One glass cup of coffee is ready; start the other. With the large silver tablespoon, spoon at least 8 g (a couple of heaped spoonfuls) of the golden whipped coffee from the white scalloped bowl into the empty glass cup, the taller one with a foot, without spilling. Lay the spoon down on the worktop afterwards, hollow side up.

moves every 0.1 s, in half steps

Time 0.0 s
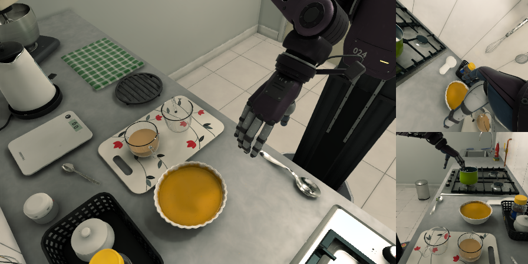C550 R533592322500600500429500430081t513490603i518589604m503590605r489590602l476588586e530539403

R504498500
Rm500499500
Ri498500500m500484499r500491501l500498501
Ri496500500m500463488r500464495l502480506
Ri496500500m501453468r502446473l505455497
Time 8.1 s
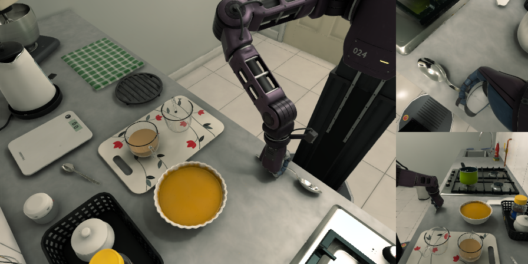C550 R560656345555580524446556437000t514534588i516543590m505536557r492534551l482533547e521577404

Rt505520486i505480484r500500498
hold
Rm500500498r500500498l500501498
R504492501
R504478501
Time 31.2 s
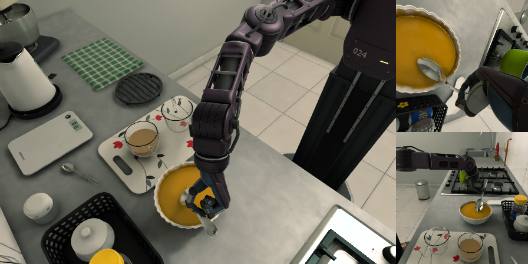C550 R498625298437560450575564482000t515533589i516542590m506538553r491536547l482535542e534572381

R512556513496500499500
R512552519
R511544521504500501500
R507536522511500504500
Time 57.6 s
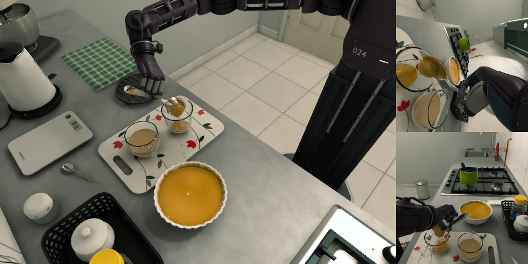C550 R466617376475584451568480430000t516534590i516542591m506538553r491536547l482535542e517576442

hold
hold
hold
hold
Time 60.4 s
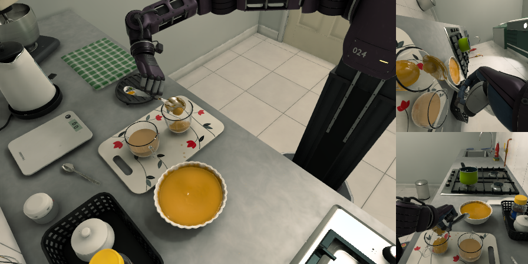C550 R466617376475584451568480430000t516534590i516542591m506538553r491536547l482535542e517576442

hold
hold
hold
hold
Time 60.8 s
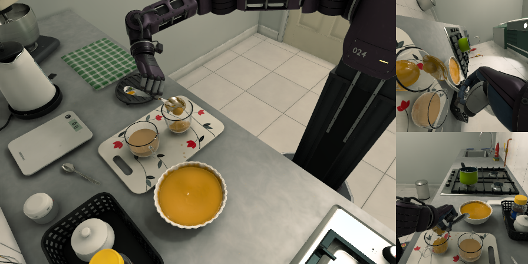C550 R466617376475584451568480430000t516534590i516542591m506538553r491536547l482535542e517576442

hold
Rt504523479
hold
R507496505496500505500
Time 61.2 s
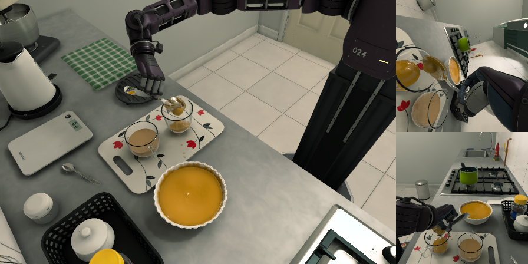C550 R466617376475584451569480430000t516534590i516542591m506538553r491536547l482535542e517576442

R509494510491502512500
R513490516484502520500
R518488520479502526500
R522488521479502533500
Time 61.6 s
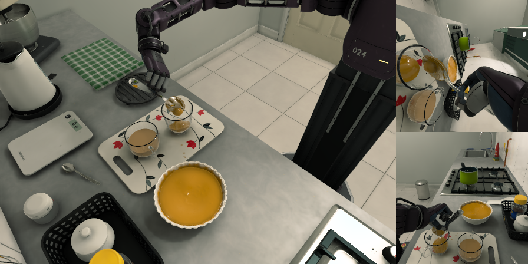C550 R468615378463574444570482431000t516534590i516542591m506538553r491536547l482535542e519577452

R524488522480502535500
R523490519483502534500
R520492516485500529500
R517496511490500522500
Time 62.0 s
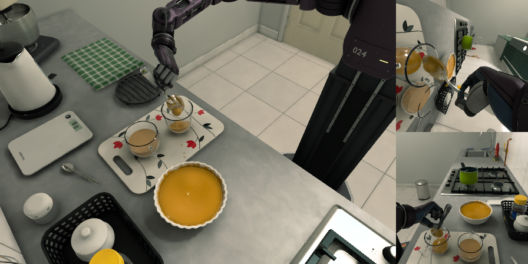C550 R471613382448558437572490432000t516534590i516542591m506538553r491536547l482535542e524577465

R514496507494500517500
R509498503497500509500
hold
hold
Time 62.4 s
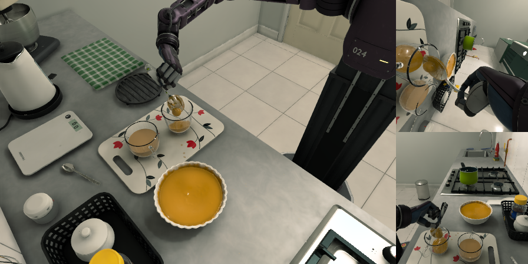C550 R472613382445553436573493432000t516534590i516542591m506538553r491536547l482535542e526577469

hold
hold
hold
hold
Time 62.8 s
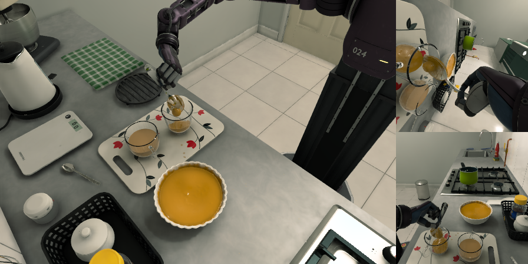C550 R472613382445553436573493432000t516534590i516542591m506538553r491536547l482535542e526577469

hold
hold
hold
hold
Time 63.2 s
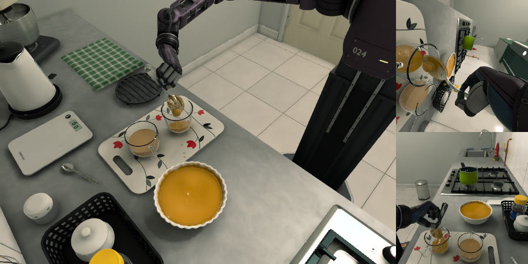C550 R472613382445553436573493432000t516534590i516542591m506538553r491536547l482535542e526577469

R503450499
R503420499
R503490499499500502500
R504580500
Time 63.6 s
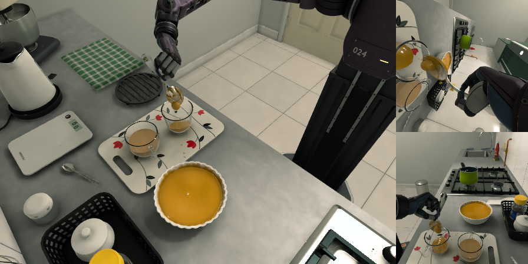C550 R472604382445553435573493432000t516534590i516542591m506538553r491536547l482535542e526576469

R503538499
R500438500
R503464499
R506568500
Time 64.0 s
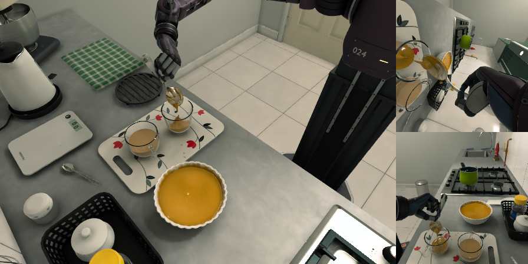C550 R472608382445553435573493432000t516534590i516542591m506538553r491536547l482535542e527576469

R504580500
R500514500
R502472501
R504480500
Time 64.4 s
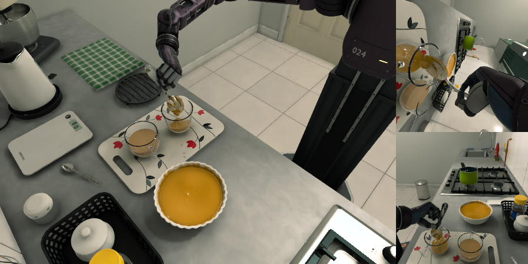C550 R472613382445553435573493432000t516534590i516542591m506538553r491536547l482535542e526578469

hold
hold
hold
hold
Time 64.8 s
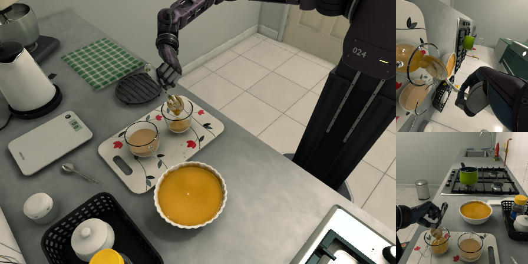C550 R472613382445553435573493432000t516534590i516542591m506538553r491536547l482535542e526578469

hold
hold
hold
hold
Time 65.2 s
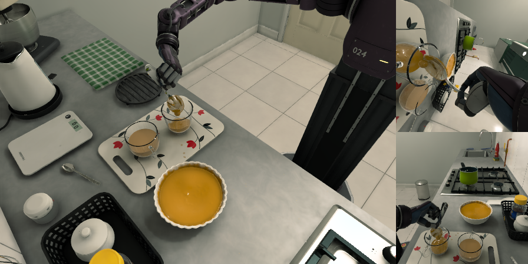C550 R472613382445553435573493432000t516534590i516542591m506538553r491536547l482535542e526578469

R501496498506506496500
R498494495512514492500
R495492492518522487500e494480493
R493494489523526485500
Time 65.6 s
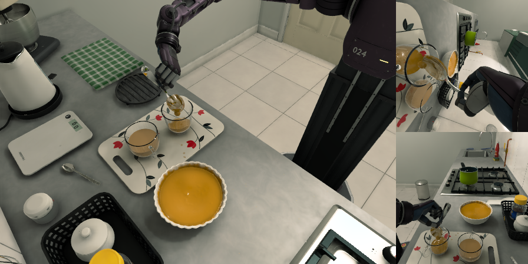C550 R471612382443559443567494426000t516534590i516542591m506538553r491536547l482535542e526576468

R492492488525528484500
R492494488527528484500
R493494489529528485500
R493494489530528488500
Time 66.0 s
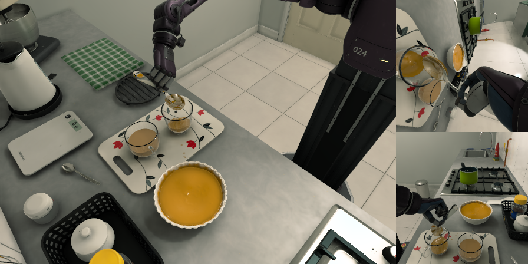C550 R469612380442575469551504414000t515534590i516542591m506538553r491536547l482535542e524572464

R495494485534526489500
R494494481536524490500
R496496477538520491500e481464435
R499496470538516491500
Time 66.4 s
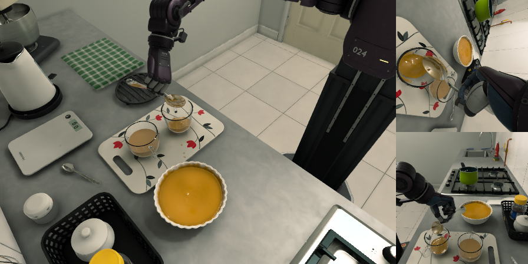C550 R467612378444583496538522410000t515534590i516542591m506538553r491536547l482535542e520567454

R502496460541510494500
R508498450542504496500
R514500435542496501500
R520500424539488504500
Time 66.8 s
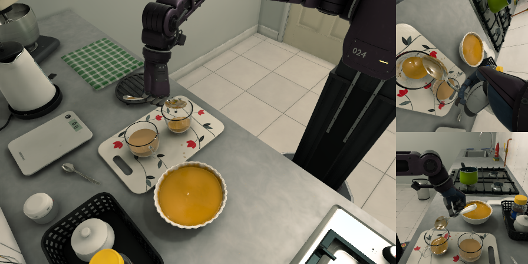C550 R468612368446582520538545419000t515534590i516542591m506538553r491536547l482535542e517561435

R526500414533478508500
R531500411526470510500
R534502408522464510500
R538502410517462511500
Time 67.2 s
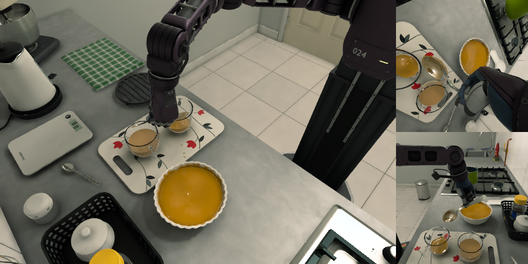C550 R472612353438575523548559435000t515534590i516542591m506538553r491536547l482535542e520559413

R540502410513460511500
R541500413508460512500
R542500415504460512500
R543500420500458511500
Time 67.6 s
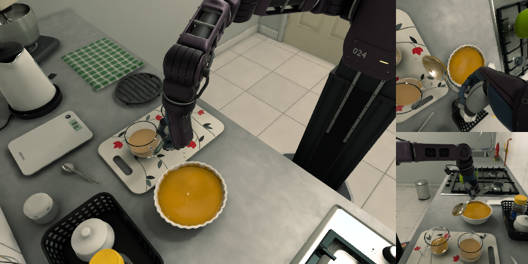C550 R479612336428569510558567453000t515534590i516542591m506538553r491536547l482535542e524561399

R542500422498458510500
R541500424497458507500
R542500426495458507500
R541500430493458506500
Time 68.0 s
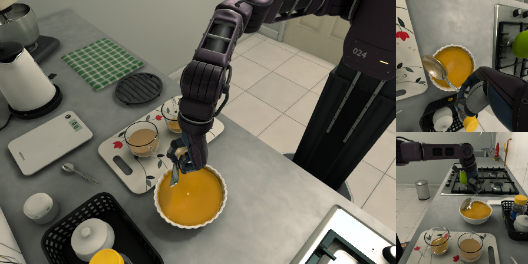C550 R488612318425565485566570472000t515534590i516542591m506538553r491536547l482535542e529563390

R540502434492458504500
R537504435492458504500
R537508435490456503500
R538518439491458501500
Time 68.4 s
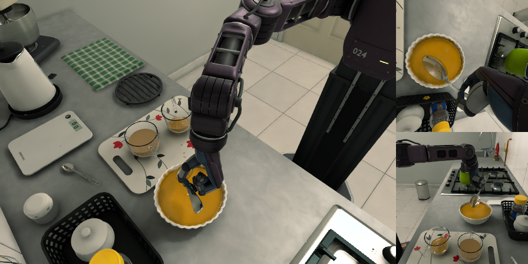C550 R494614305432562461570570487000t515534590i516542591m506538553r491536547l482535542e533566384

R531536450489466500500
R525556462490474498500
R517568483492484499500
R513572500494492498500
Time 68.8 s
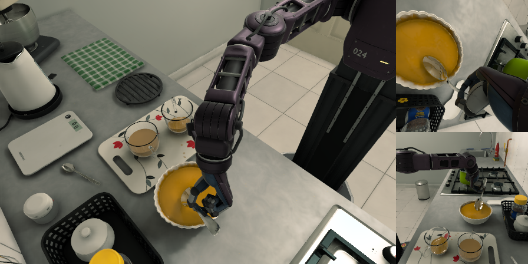C550 R499625298439560448572569495000t515534590i516542591m506538553r491536547l482535542e536574379

R510566514
R510556519
R509546522503500503500
R507538522511500506500
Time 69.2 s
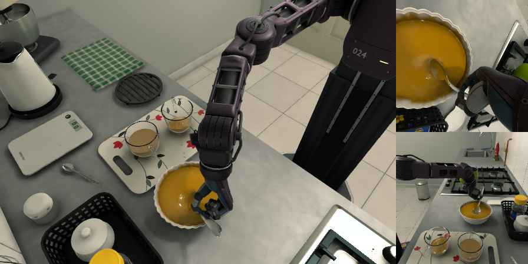C550 R500636302439560448572569495000t515534590i516542591m506538553r491536547l482535542e533579384

R503524520518500509500
R500512517526500512500
R498498512526502512500
R502490507524502511500
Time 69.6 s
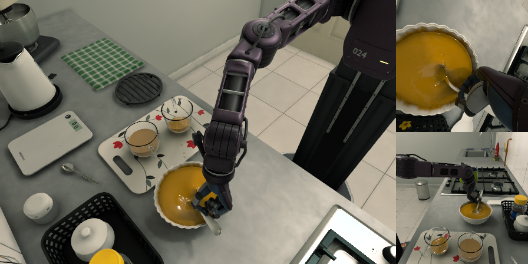C550 R499638305435563457567574506000t515534590i516542591m506538553r491536547l482535542e535579380

R503486503520500510500
R501486503516500508500
R502484501515500506500
R504482501513500505500
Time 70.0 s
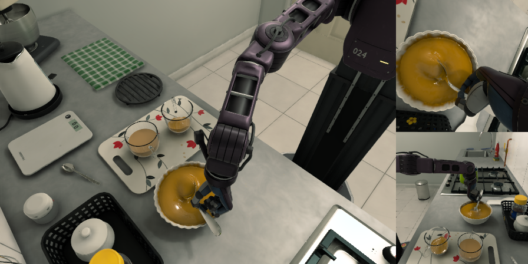C550 R499636305432564464564576514000t515534590i516542591m506538553r491536547l482535542e541578375

R506482502511500504500
R503482503509500505500
R501480503507500505500
R501478503507500505500
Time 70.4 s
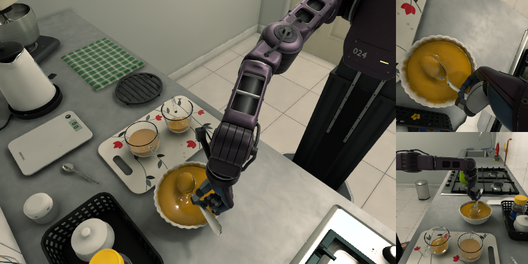C550 R499632306430564467562576518000t515534590i516542591m506538553r491536547l482535542e544577372

R503474503
R502472505506502502500
R500470504
R501474503504500501500
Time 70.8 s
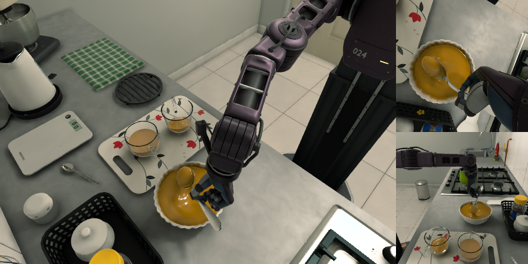C550 R498627306430564470561577520000t515534590i516542591m506538553r491536547l482535542e545575371

R504478501
R503482503
hold
hold
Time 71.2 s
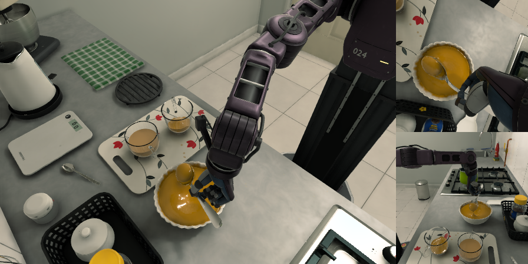C550 R498625307429564470561577521000t515534590i516542591m506538553r491536547l482535542e545573371

hold
hold
hold
hold
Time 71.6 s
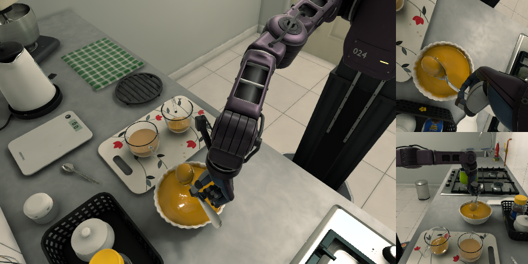C550 R498625307429564470561577521000t515534590i516542591m506538553r491536547l482535542e545573371

hold
hold
hold
hold
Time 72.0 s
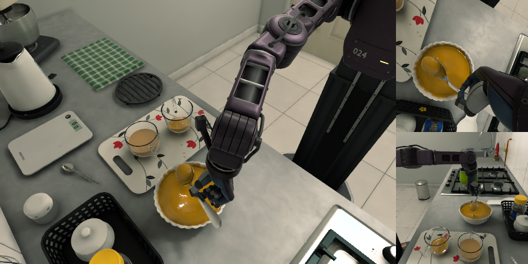C550 R498625307429564470561577521000t515534590i516542591m506538553r491536547l482535542e545573371

hold
R497492509500508500500
R489488519500518500500t503523478
R477482532498530499500
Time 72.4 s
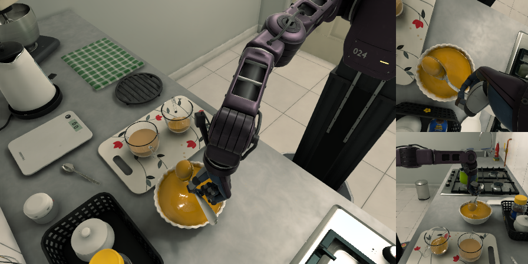C550 R496623309427564475562577516000t515534590i516542591m506538553r491536547l482535542e544572372

R470480540496538499500
R465476547496542499500
R466478551496542499500
R467480554496542499500
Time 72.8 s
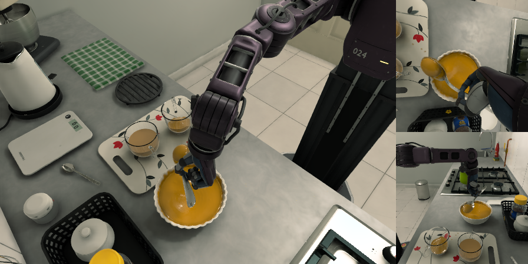C550 R489620319424565494565576497000t515534590i516542591m506538553r491536547l482535542e539569376

R467484554496542500500
R466486556496542500500
R466488556496542500500
R468490558496540500500e475478531
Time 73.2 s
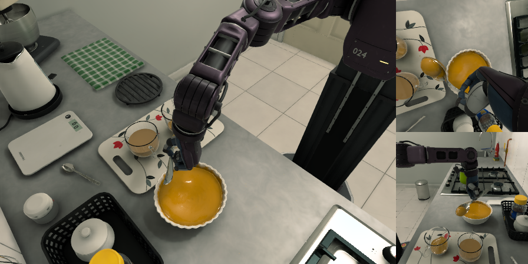C550 R482617330425565513561576476000t515534590i516542591m506538553r491536547l482535542e533567383

R467490560496542500500
R468492563496542500500
R469494565496542500500
R469494567497542501500
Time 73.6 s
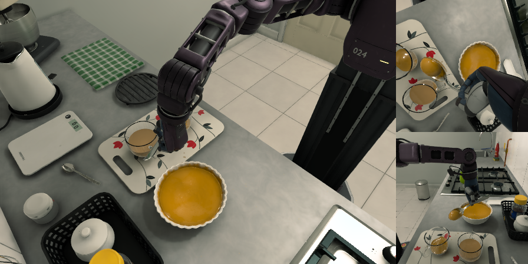C550 R476616343431565531551575458000t514534590i516542591m506538553r491536547l482535542e528563390

R470494568497542501500
R472494569496542500500
R473496571495540502500
R475496574495540502500
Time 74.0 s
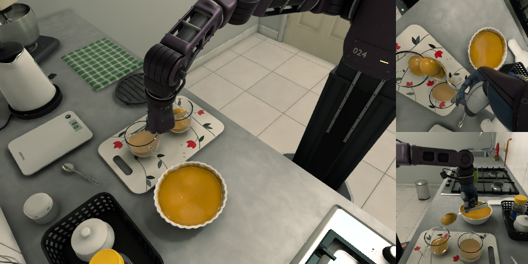C550 R470616357441566547537574444000t514534590i516542591m506538553r491536547l482535542e524562399

R476496576493540502500
R477494579487540501500
R479494580482538502500
R485496575476530502500
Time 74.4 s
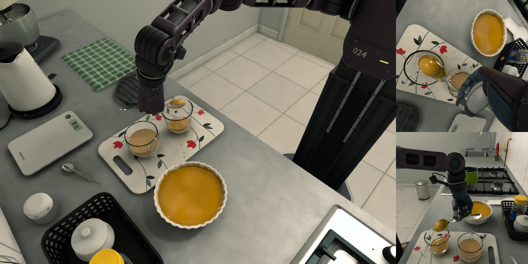C550 R465615372454570555519568429000t514534590i516542591m506538553r491536547l482535542e520560413

R491496565470518501500
R499498542463502501500
R504498523461490501500
R507498509463482501500
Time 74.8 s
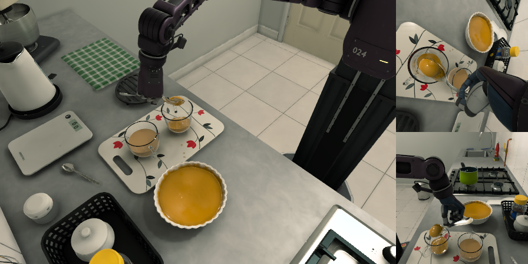C550 R464616379454581537519550415000t514534590i516542591m506538553r491536547l482535542e517559432

R509496505463478501500
R509498505464478504500
R508498507464478504500
R508498507465476502500
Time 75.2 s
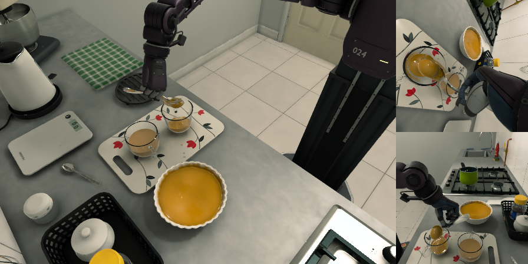C550 R465616379448585510531529410000t514534590i516542591m506538553r491536547l482535542e518563446

R509496505465476502500
R509496505467476503500
R509496505467474503500
R508496507466474505500
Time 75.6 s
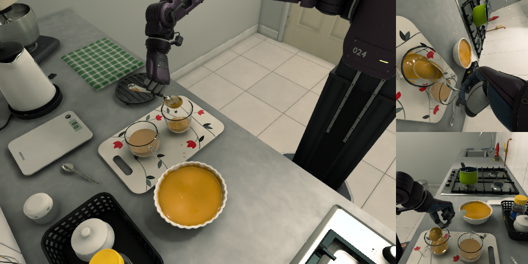C550 R466615380447584486544512411000t514534590i516542591m506538553r491536547l482535542e520569455

R510496508466474506500
R512494509468474512500
R514494509469474514500
R516492508470476517500
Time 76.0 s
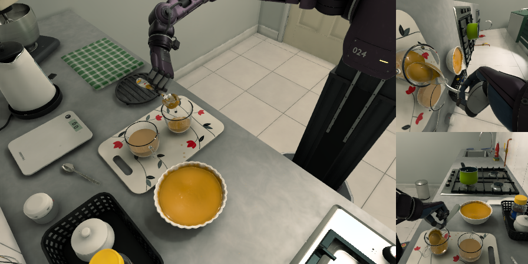C550 R468614381447573456560496420000t513534590i516542591m506538553r491536547l482535542e523574462

R520494510471478519500
R521494508475480521500
R519494507480484520500
R515494506486486516500
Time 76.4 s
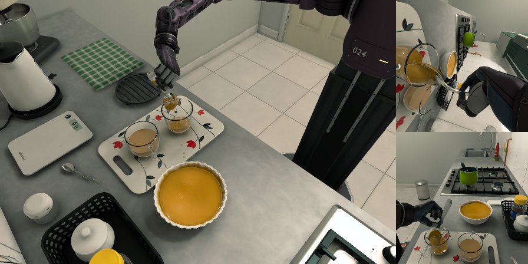C550 R471613382445559441569492428000t513534590i516542591m506538553r491536547l482535542e525577467

R512498502491490512500
R506498500495494507500t507524477i505480485
hold
hold
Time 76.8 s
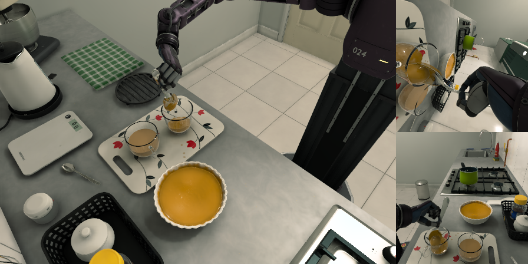C550 R472612382445553436573493432000t513534590i516542591m506538553r491536547l482535542e526577469

hold
hold
hold
hold
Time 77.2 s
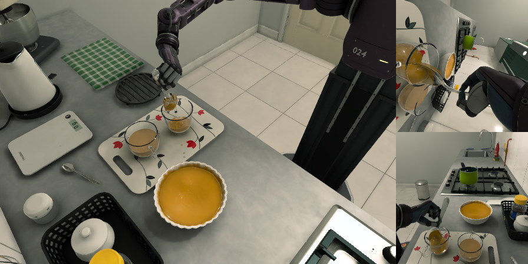C550 R472612382445553436573493432000t513534590i516542591m506538553r491536547l482535542e526577468

hold
hold
hold
R515498488
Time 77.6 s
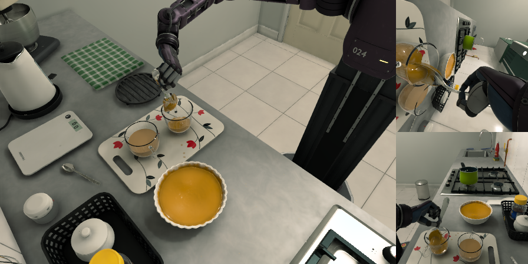C550 R472612382445553436573493432000t513534590i516542591m506538553r491536547l482535542e526577468

R528500476
R532502471
R527504474
R517502483
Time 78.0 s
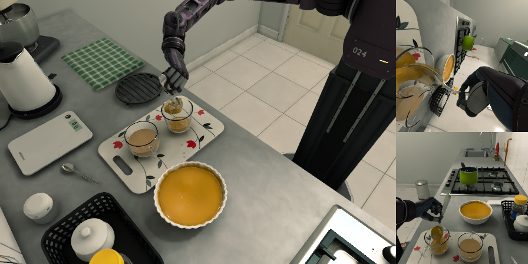C550 R477613377445553436573493432000t513534590i516542591m506538553r491536547l482535542e526577468

R509500493
hold
hold
hold
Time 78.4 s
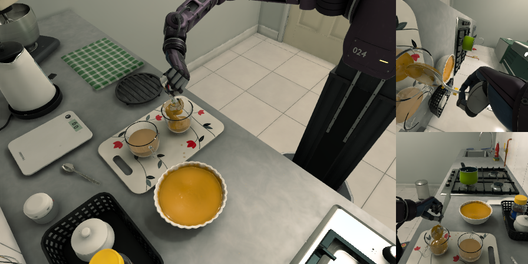C550 R477613376445553436573493432000t513534590i516542591m506538553r491536547l482535542e526577468

hold
hold
hold
hold
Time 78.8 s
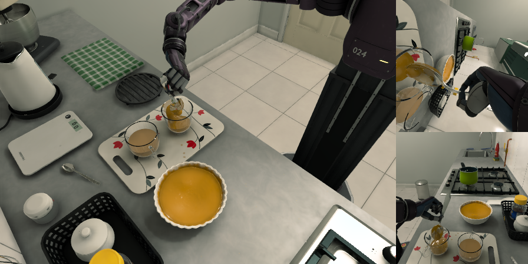C550 R477613376445553436573493432000t513534590i516542591m506538553r491536547l482535542e526577468

hold
hold
hold
hold
